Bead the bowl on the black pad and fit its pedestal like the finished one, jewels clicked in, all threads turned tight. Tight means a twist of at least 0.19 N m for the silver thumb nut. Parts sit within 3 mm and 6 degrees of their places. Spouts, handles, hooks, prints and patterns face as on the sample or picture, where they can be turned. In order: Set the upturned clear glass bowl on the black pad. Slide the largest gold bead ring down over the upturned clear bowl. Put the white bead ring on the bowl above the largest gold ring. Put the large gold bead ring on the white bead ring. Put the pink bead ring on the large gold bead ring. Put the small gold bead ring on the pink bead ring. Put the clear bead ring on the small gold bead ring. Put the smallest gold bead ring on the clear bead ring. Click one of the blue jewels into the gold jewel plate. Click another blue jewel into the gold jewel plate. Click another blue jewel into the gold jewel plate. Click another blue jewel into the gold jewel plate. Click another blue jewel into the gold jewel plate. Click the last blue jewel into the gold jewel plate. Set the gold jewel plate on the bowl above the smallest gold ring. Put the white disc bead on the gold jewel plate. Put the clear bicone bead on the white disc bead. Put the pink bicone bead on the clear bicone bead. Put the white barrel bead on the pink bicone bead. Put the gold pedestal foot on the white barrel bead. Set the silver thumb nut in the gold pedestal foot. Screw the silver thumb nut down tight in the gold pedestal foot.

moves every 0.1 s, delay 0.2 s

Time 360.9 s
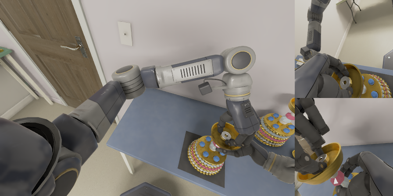C550 R564620294409541510511500599022t516528623i524563625m506567624r490543556l478542551e612585187 L562600294500600500463500593026t517474625i524434625m507432625r490460558l478460553e483572328

L499498499500487500500t499505500i500495500m500496500r500500502l501500502
L498499499500474500500l501500504e480499508
L498499499500460500500t499502500r500499504
L498499500500454500500r500500504l500500504
L499499499500454500500i500499500r500500504l500501502
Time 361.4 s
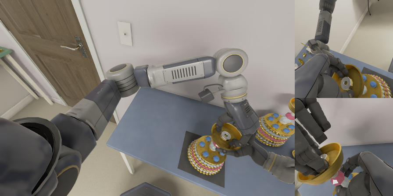C550 R564620294409541510511500599022t516528623i524563625m506567624r490543556l478542551e612585187 L562599294500600500436500577036t516479625i524428625m507427625r490460560l479460556e478572330

L499500498500454500500l500500502e492492503
L499500498500454500500r500500502l500500501e502497500
L499499499500453499500
L500499499500452499500
L500499500500452500500e533483491
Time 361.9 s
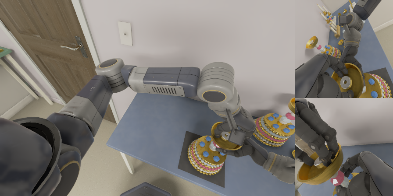C550 R564620294409541510511500599022t515528623i524563625m506567624r490543556l478542551e612585187 L562599293499600500400499508037t515479625i524427625m507427625r490460565l478461559e470570333

L500499500500452500500e537476488
L499499500500460500500
L499499500500473500500
L498500500500486500500
L498499500
